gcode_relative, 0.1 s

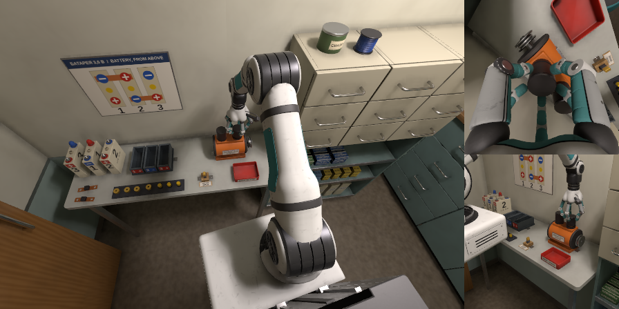R 673 -63 998, 0 0 -100, 24 97 0, 56, tips 0 -36 147, 34 -11 146, 21 29 147, -21 29 147, -34 -11 147. Camera 12 166 1777, 54 -16 -82, -29 -96 0

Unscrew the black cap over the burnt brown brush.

G91 G1 X0.0 Y0.0 Z0.0 A0.0 B0.0 C-11.2 S56.0
